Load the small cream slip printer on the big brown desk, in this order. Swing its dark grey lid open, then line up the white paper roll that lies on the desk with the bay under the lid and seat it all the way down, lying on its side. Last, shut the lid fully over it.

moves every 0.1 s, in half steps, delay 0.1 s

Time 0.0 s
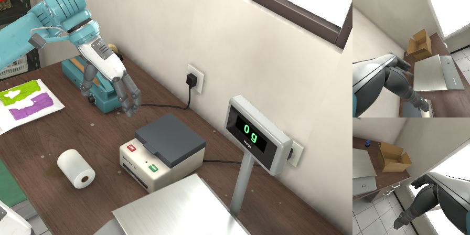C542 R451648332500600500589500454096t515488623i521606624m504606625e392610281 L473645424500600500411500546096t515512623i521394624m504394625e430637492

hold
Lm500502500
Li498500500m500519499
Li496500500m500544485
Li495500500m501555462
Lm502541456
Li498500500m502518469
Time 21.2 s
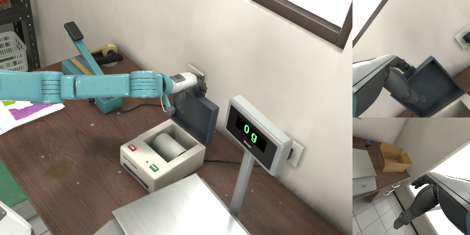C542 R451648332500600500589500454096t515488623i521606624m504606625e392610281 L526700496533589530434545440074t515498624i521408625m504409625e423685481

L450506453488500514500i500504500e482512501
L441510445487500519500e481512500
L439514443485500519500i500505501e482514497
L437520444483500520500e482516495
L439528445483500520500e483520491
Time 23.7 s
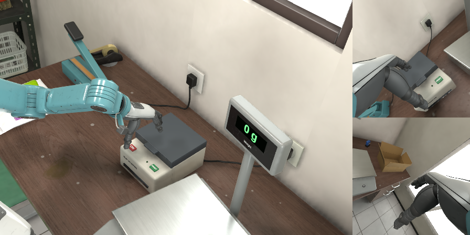C542 R450648332500600500589500454096t515488623i521606624m504606625e392610281 L491707464507600505422509438096t515509624i521396625m505395626e411695478

L477458480509512489500
L489478491
hold
L502500499
hold
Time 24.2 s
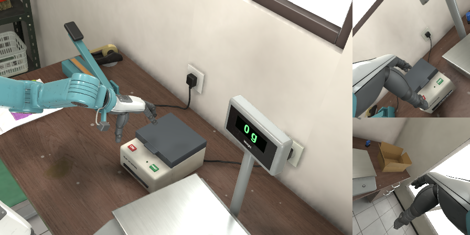C542 R450648332500600500589500454096t515488623i521606624m504606625e392610281 L487699461515598509418517445096t515509624i521396625m504396625e409693481

hold
hold
hold
hold
hold
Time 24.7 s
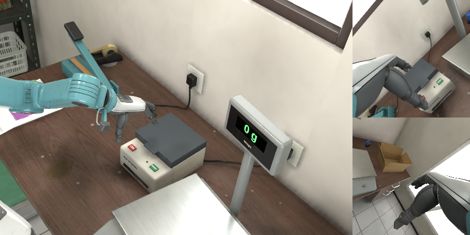C542 R450648332500600500589500454096t515488623i521606624m504606625e392610281 L487700461514599509418517445096t515509624i521396625m504396625e409693481

hold
hold
hold
hold
hold
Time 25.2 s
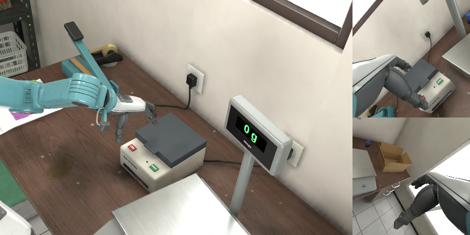C542 R450648332500600500589500454096t515488623i521606624m504606625e392610281 L487700461514599509418517445096t515509624i521396625m504396625e409693481

done
